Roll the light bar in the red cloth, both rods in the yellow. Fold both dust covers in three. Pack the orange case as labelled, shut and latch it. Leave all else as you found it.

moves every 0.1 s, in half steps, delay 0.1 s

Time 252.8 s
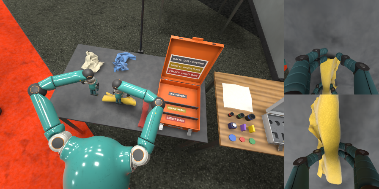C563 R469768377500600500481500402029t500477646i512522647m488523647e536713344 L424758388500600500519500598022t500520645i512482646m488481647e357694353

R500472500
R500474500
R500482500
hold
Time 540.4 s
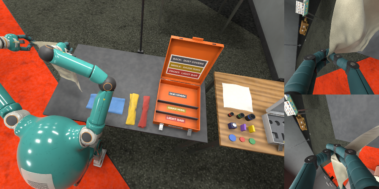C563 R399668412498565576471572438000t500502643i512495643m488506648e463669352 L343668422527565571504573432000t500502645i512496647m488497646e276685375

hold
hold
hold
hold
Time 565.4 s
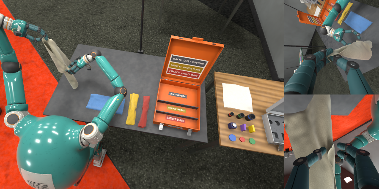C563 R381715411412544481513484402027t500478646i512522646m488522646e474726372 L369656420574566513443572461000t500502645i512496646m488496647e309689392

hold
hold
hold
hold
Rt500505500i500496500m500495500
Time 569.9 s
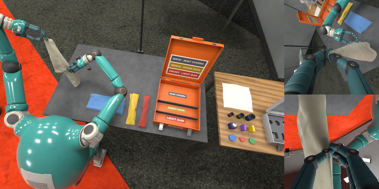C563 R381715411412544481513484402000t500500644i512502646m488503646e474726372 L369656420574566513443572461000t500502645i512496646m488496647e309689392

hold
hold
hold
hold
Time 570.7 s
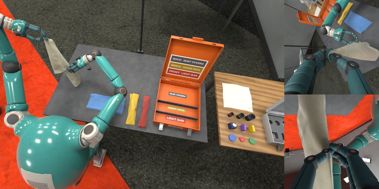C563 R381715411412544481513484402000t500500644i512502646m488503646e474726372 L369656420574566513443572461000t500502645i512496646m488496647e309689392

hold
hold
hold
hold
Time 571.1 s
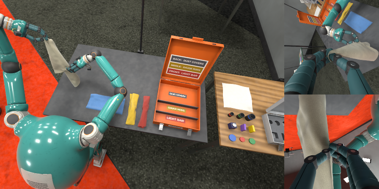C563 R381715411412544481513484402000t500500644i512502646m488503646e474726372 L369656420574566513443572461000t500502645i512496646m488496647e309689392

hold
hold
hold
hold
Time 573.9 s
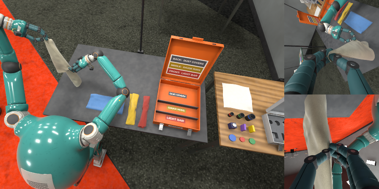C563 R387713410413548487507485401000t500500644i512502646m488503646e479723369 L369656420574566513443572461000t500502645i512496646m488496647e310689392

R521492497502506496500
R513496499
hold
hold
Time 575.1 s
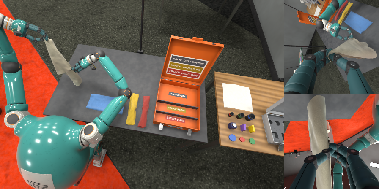C563 R391712410414551491503487401000t500500644i512502646m488503646e482722367 L369656420574566513443572461000t500502645i512496646m488496647e310689392

hold
hold
hold
hold
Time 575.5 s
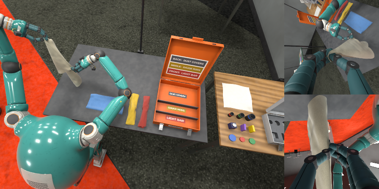C563 R391712410414551491503487401000t500500644i512502646m488503646e482722367 L369656420574566513443572461000t500502645i512496646m488496647e310689392

R500498500501500497500 L497500499
R504490500505508492500 L490500499502492499500e480502498
R507480500509514488500 L483500499502484499500e466502495
R511476498511518484500 L480500498500480500500e459498490
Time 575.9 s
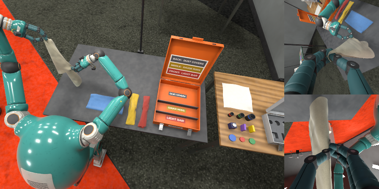C563 R391711410416554495499489401000t500500644i512502646m488503646e482720366 L367657420574565517445573460000t500502645i512496646m488496647e308689392

R511476498510518482500 L480502498500480500500e458496488
R511476498510518482500 L481502500500480500500e459496487
R510476501510518482500 L479502501500482500500e464494487
R509474499511518484500t500525483 L478500499500482500500e465492484
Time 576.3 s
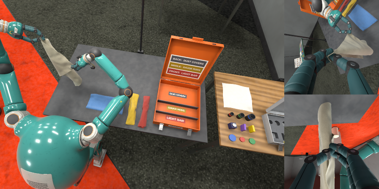C563 R394705410425565512484500401000t500500644i512502646m488503646e485710363 L363657420570565528452573451000t500502645i512496646m488496647e297688389

R509476499511516484500 L480500498500480500500e463492481
R506476499511514484500 L483500499500480500500e469494484
R506474499511514484500 L483502499500482500500
R505476501511512484500 L483502499500482500500
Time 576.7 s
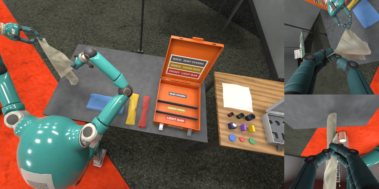C563 R396700410435572526473510404000t500500644i512502646m488503646e484702361 L359657420565565538459573445000t500502645i512496647m488496647e291687386

R505474501513512483500 L481502500500480500500e477496486
R504474500513512483500 L483502499500480500500e475492482
R503474501513512483500 L482502497500482500500e478492483
R503476501511512484500 L483502499500482500500
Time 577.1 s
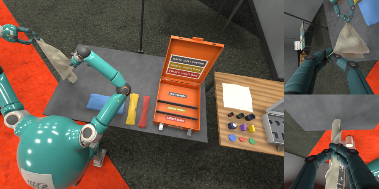C563 R397695411446576537468522408000t500501644i512501646m488503646e482696360 L355658420560565546467573440000t500502645i512496647m488496647e287686383

R503476501511512484500 L483502499500482500500
R502474499511512484500 L485502498500482500500
R502474499511512484500 L483504499500482500500
R502472499513510483500 L483506499498482501500
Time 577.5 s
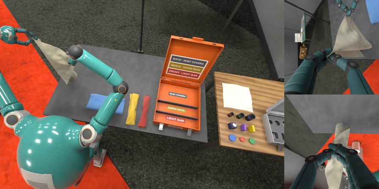C563 R398689411458578547464533413000t500502643i512499645m488503646e478689359 L351658420553565554475573436000t500501645i512495647m488496647e284686381

R502470499515508482500 L485508498498482501500
R500470500515508482500e479464489 L487508498500482500500
R500470500515508482500 L490510499501482502500
R500470500513508483500 L487510498501482502500
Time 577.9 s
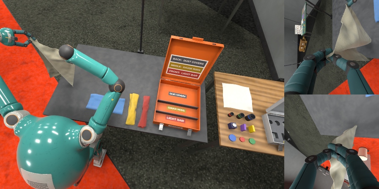C563 R399682411474577559464548420000t500502643i512499645m488503646e472680356 L348660420545565561485573433000t500501644i512495647m488496647e281686379

R500472500513508483500 L486510497498482501500e487494487
R497470499515508482500 L485510498498482501500e485492483
R499470498515508482500 L487512498500482500500e485496486
R497470499515506482500m500478488 L489516497500482500500
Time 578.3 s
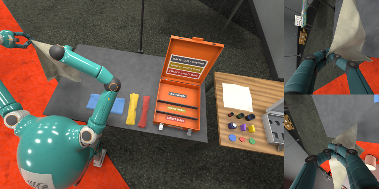C563 R399676411487573567466561428000t500502643i512498645m488503646e467674355 L344663420536566566494573432000t500501644i512495647m488496647e278685376

R498470501513506483500 L489518497500482500500
R497470502513504483500 L489522497500484500500
R496472500513504483500 L491522496500484500500
R497482499
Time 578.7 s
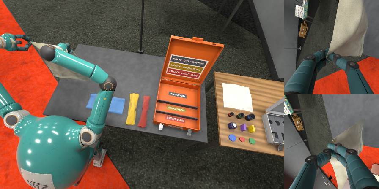C563 R398670412497568574472570435000t500502643i512498644m488503646e463670354 L342667419529565570501573431000t500501644i512495647m488496647e277685376

L500504500500496500500
hold
hold
hold
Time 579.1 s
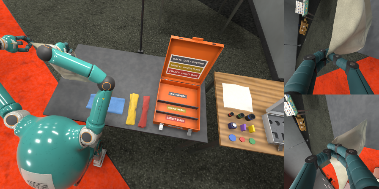C563 R398668412500566575473572436000t500502643i512498644m488503646e461669353 L342668419526565571504573432000t500501644i512495647m488496647e276686375

hold
hold
hold
hold
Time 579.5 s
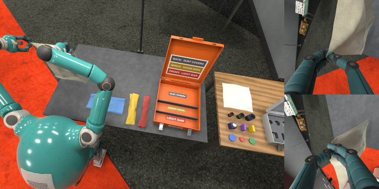C563 R398668412499566575473572436000t500502643i512498644m488503646e461669353 L342668419526565571503573432000t500501644i512495647m488496647e276686375

hold
hold
hold
hold
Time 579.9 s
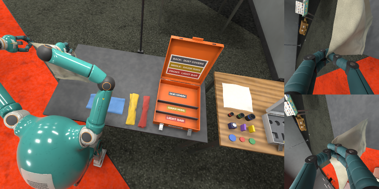C563 R398668412499566575473572436000t500502643i512498644m488503646e461669353 L342668419526565571503573432000t500501644i512495647m488496647e276686375

hold
hold
hold
hold
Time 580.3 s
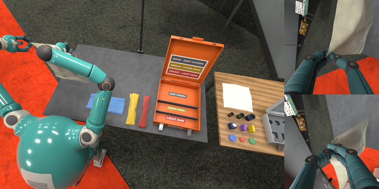C563 R398668412499566575473572436000t500502643i512498644m488503646e461669353 L342668419526565571503573432000t500501644i512495647m488496647e276686375

hold
hold
hold
hold
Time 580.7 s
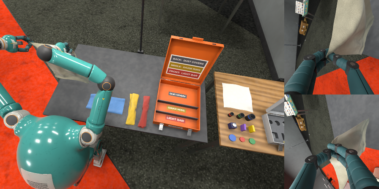C563 R398668412499566575473572436000t500502643i512498644m488503646e461669353 L342668419526565571503573432000t500501644i512495647m488496647e276686375

hold
hold
hold
hold
R500516493502500499500 L500516493
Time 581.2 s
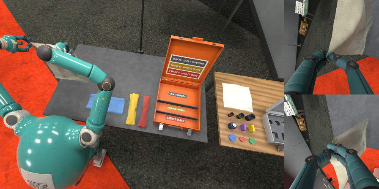C563 R398668412499566575473572436000t500502643i512498644m488503646e461669353 L342668419526565571503573432000t500501644i512495647m488496647e276686375

R503532486 L501534486
R504540484 L500540481
R504538484 L500540481
R504538484 L501540483
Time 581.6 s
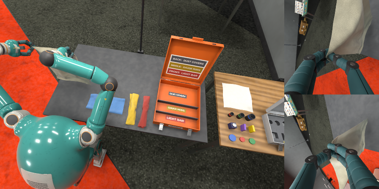C563 R399675409500565576473573437000t500502643i512498644m488503646e464671353 L342674416526565571503573432000t500501644i512495647m488496647e273688374

R502536485500500500500e519508496 L501536486
R501522490 L499524491
hold
R499500498
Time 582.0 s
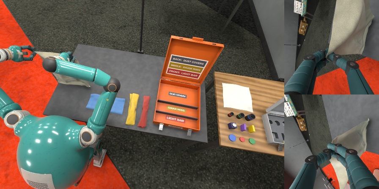C563 R399681406500565576473573437000t500502643i512498644m488503646e468673353 L342681414527565571503573432000t500501644i512495647m488496647e269691373

hold
R500500500
hold
hold
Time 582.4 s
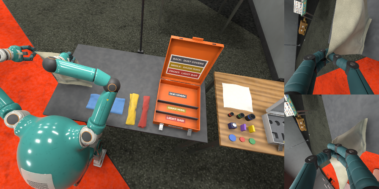C563 R399681406499565576473573437000t500502643i512498644m488503646e468673353 L342681414527565571503573431000t500501644i512495647m488496647e269691373

hold
hold
R501500502 L501500502 B499500500
R502500503 L502500503 B498501500
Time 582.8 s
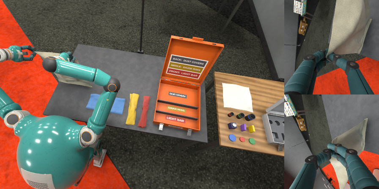C563 R399681406499566576473573437000t500502643i512498644m488503646e468673353 L342681414527565571503573431000t500501644i512495647m488496647e269691373

R503500505 L503500505 B497501500
R504500507 L504500507 B496501500
R505500509 L505500509 B495501500
R508500509 L506500510 B495502500
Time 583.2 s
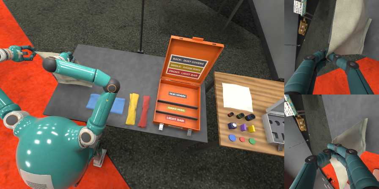C563 R399681406499566576473573437000t500502643i512498644m488503646e468673352 L342681414527566571503573431000t500501644i512495647m488496647e269691372

R506500510 L506500510 B494502500
R506500513 L506500513 B493503500
R508500514 L508500514 B493503500
R511500514 L508498514 B492503500
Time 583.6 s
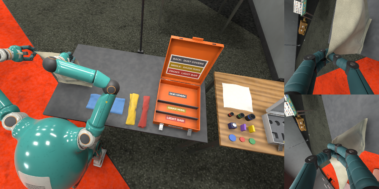C563 R399681406499566575473573437000t500502643i512498644m488503646e467674350 L342681414527566571503573431000t500501644i512495647m488496647e269691371

R510500517 L510500517 B491503500
R510498517 L510500517e507496503 B490503500
R510498517 L510500517 B490504500
R512500521 L511498519 B489504501
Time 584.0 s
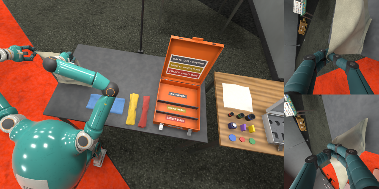C563 R400681406500566576473573437000t500502643i512498644m488503646e466675347 L342681414527566571503573431000t500501644i512495647m488496647e269691369

R512502523 L512500523 B488504501
R513502522 L513500525 B488504500
R515498521 L513500522 B487505500
R514500524 L514500524 B487505500
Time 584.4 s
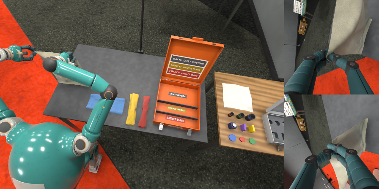C563 R400681406500565576473573437000t500502643i512498644m488503646e464677343 L342681414527566571503573431000t500501644i512495647m488496647e269691367

R513500525 L516500526 B486505500
R516500526 L517500527 B486505500
R517500527 L517500527 B485505500
R517500527 L514500527 B485506500
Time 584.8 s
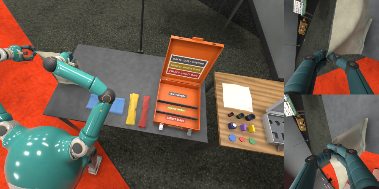C563 R400681406500566576473573437000t500502643i512498644m488503646e462678339 L342681414527566571503573431000t500500644i512495647m488496647e270691364

R515500528 L517500527 B485506500
R515500528 L518500529 B484506500
R518500529e504502500 L518500529 B484505501
R519500528 L518500529 B484506501
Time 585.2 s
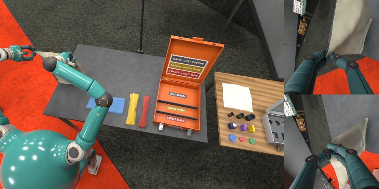C563 R399681406500566575473573437000t500502643i512498644m488503646e458680334 L342681414527566571503573431000t500500644i512495647m488496647e270691361

R518498529 L518500529 B484506500
R517502532 L517502532 B483506500
R516500530501500502500 L517500532 B483506500
R519500528 L519498528 B483506500
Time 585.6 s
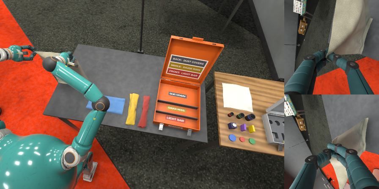C563 R399681406499565576473573437000t500502643i512498644m488503646e454681327 L342681414526566571503573431000t500500644i512495647m488496647e271691355

R518500529 L518500529 B484506500
R517500532 L517500532 B484506500
R517500532 L517502532 B484506500
R518500529 L518500529 B483506500
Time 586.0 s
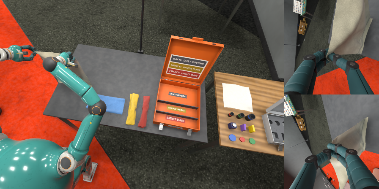C563 R399681407499565576473573437000t500502643i512498644m488503646e450682323 L342681414526566571503573431000t500500644i512495647m488496647e272690352

R519498528 L519500528 B483506501
R518500529 L518498529 B484506501
R515502528 L516500530 B485505500
R515502528 L516502530 B485505500
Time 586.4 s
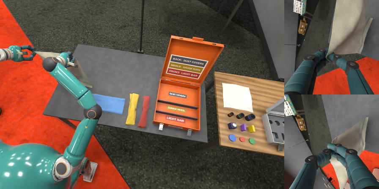C563 R399681406499565576473573437000t500502643i512498644m488503646e445683318 L342680414526565571504573432000t500500644i512495647m488496647e274690347

R518500526 L518500526 B485505500
R517498525 L516498523 B485506500
R514498527 L514500527 B486505500
R514500527 L514502527 B486505500
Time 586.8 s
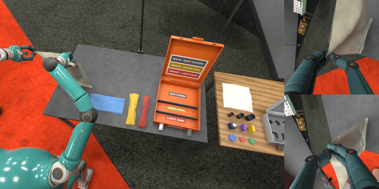C563 R399681406499565576473573437000t500502643i512498644m488503646e438684313 L342681414526565571503573432000t500500644i512495647m488496647e277689342

R516502526 L516502526 B487505500
R516500523 L515500521 B487505500
R511498522 L511500522 B488504501
R511500522 L512500521 B488504501
